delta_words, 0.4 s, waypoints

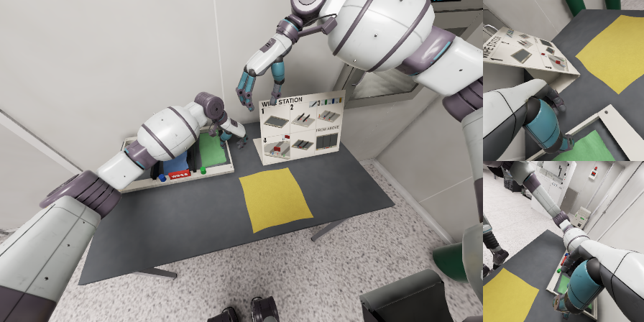R 64 282 462, 4 99 -10, -96 1 -29, 56, tips 21 20 153, 30 96 155, 6 97 154. L -47 569 549, -21 97 12, -96 -17 -24, 57, tips 21 -19 153, 30 -96 155, 6 -97 155. Base. Head -15 52. Camera 644, 0 78 62, 100 0 0

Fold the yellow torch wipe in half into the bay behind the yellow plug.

R right 75 down 49 near 116 cw 1 tipright 1 open 1t500499500i500500500m500500500 L right 98 down 9 near 98 tipnear 4 cw 1 tipright 8 open 1t500500500i500500500m500500500 B500500500
